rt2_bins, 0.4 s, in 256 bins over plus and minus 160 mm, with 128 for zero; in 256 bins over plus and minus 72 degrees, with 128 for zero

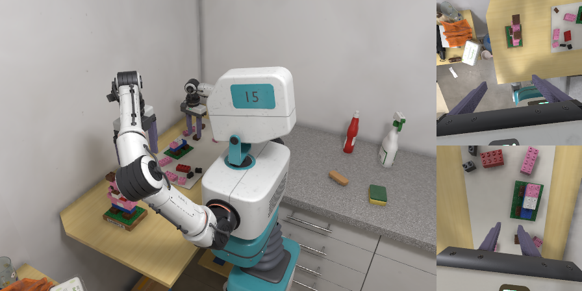R 516 -445 93, 0 0 -100, 99 -15 0, 47. L 331 173 379, 0 0 -100, 0 -100 0, 128. Base. Camera -286 838 1004, 39 -74 -55, -89 -46 0

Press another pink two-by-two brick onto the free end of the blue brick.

0 85 61 108 128 128 128 161 128 128 128 128 128 128 0 128 128 128
